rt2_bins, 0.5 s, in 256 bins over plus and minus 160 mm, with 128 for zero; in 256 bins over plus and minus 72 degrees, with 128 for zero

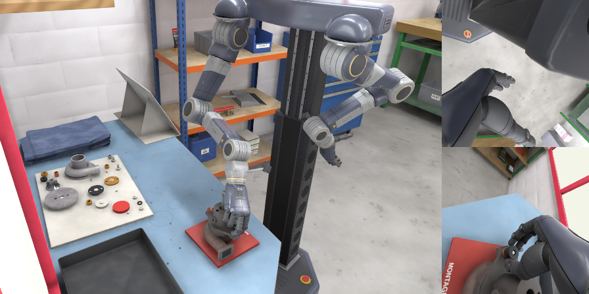R 403 109 101, 16 -11 -98, 58 81 0, 23, tips 15 27 124, 24 65 126, 6 66 125, -10 40 66, -22 39 60. L -148 186 191, -91 39 -14, -2 29 96, 96, tips 15 12 123, 21 -106 124, 4 -106 125, -13 -107 122, -28 -104 102. Base. Camera 1070 609 869, -66 -56 -50, -66 75 3

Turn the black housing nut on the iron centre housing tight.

0 128 128 128 128 128 65 249 129 141 124 127 122 126 128 122 126 128 129 125 128 128 126 128 128 128 128 128 128 0 128 128 128 128 128 128 128 128 128 128 128 128 128 128 128 128 128 128
